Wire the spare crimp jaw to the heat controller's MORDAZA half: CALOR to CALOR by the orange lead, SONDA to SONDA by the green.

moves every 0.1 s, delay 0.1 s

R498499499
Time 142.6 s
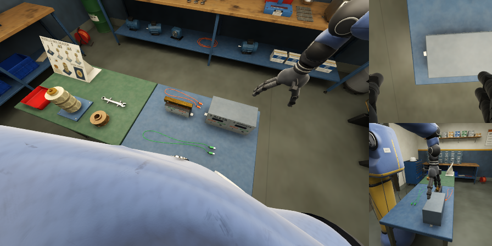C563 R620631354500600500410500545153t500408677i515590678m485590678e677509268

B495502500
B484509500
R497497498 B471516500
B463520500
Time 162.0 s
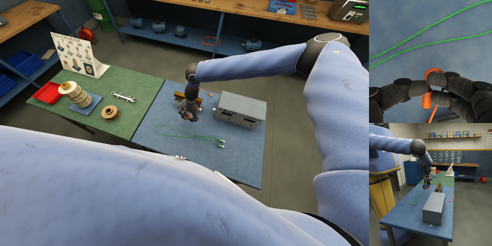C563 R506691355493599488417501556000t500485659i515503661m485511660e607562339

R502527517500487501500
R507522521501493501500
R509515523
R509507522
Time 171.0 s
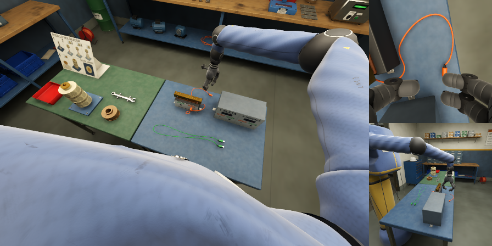C563 R550681421499600498561502579032t500472659i515526660m485527660e610559338

R512542514
R505538506502500499500
R501532501
R499524500
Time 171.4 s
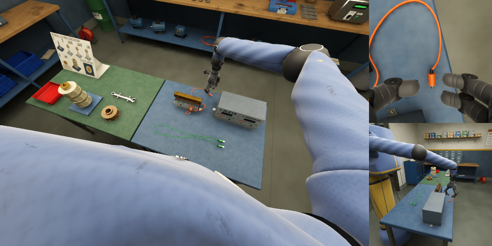C563 R555698427499600499564502577032t500472659i515527660m485527660e603570339

R498518499501499499500
R498509499
hold
hold
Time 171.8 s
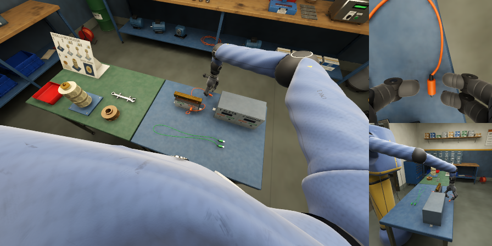C563 R555705427500600499563501578032t500472659i515527660m485527660e601576338

hold
R498503500
R498508501500499500500
R498512501501499500500
R498512500501499500500
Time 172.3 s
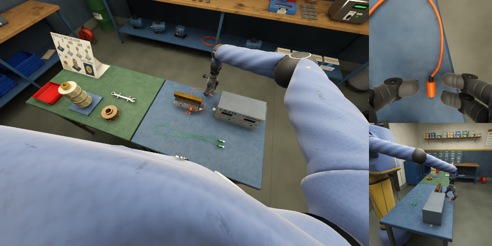C563 R554707427500600499562501578032t500472659i515527660m485527660e599577339

R499511499
R499509499
R499507499
R499504499
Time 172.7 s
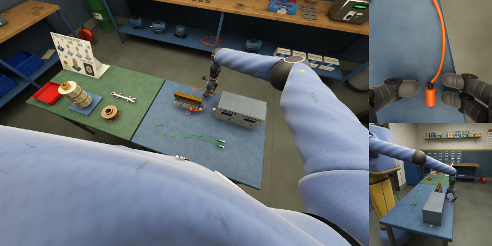C563 R554712428500600500562500579032t500472659i515526660m485527660e598580338

R499501500
hold
hold
Rt500504500i500496500m500496500
Rt500505500i500495500m500495500
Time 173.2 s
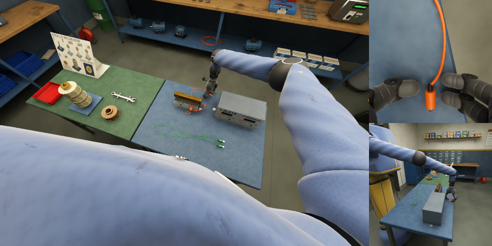C563 R554713428500600500562500579032t500472659i515526660m485526660e597581338

hold
Rt500503500i500495500m500495500
Rt500502500i500496500m500496500
Rt500503500i500496500m500496500
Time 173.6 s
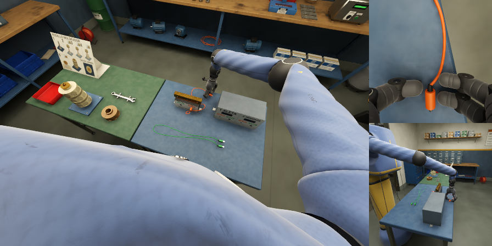C563 R554713428500600500562500579021t500478658i515520660m485521660e597581338

Rt500503500i500496500m500496500
Rt500504500i500496500m500496500
R499499499t500504500i500496500m500496500
Rt500504500i500496500m500496500
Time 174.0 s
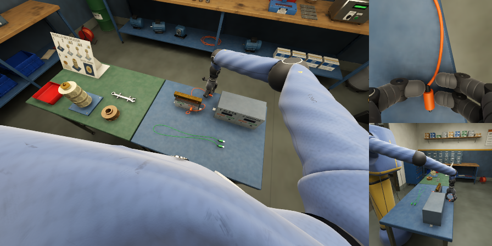C563 R554713428500600500562500579013t500481658i515516660m485516660e597581338

Rt500498500i500495500m500501500
Ri500495500m500501500
Ri500495500
Ri500495500
